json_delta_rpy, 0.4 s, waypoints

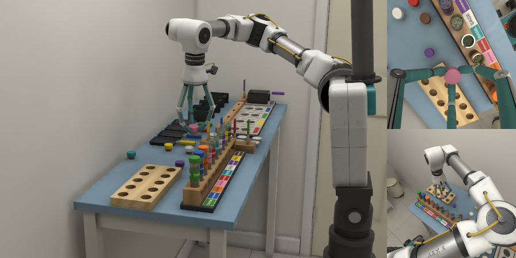R 489 -119 1019, 4 -7 -100, -45 89 -9, 24, tips 0 -17 197, 16 10 199, -16 10 199. Base. Camera 96 1334 1467, 25 -92 -29, -97 -26 0

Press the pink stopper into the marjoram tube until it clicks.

{"arm": {"position": {"x": -56.7, "y": 60.3, "z": -6.0}, "rotation": {"roll": -1.8, "pitch": -0.6, "yaw": -1.1}, "grip": 0.28, "thumb": {"thumb_x": 0.0, "thumb_y": 36.2, "thumb_z": -16.1}, "index": {"index_x": -48.5, "index_y": -27.3, "index_z": -29.8}, "middle": {"middle_x": 48.5, "middle_y": -30.5, "middle_z": -31.0}}, "base": {"forward": 0.0, "left": -0.1, "turn_left": 0.0}}
